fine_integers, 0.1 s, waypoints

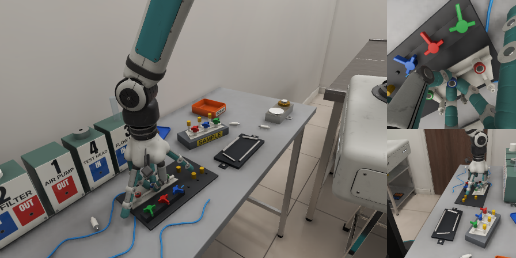R 539 157 31, 0 0 -100, 98 -22 0, 10, tips 0 -13 146, 104 -34 137, 8 11 146, -8 10 146, -103 -33 138. Camera 191 502 452, 47 -74 -49, -86 -51 -5
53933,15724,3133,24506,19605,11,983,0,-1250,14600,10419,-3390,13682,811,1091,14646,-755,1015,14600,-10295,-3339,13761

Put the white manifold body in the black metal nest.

53909,15716,4888,24415,19691,-12,0,0,-127,13943,10064,-3293,13924,172,216,14063,-223,256,14066,-9484,-3096,14258
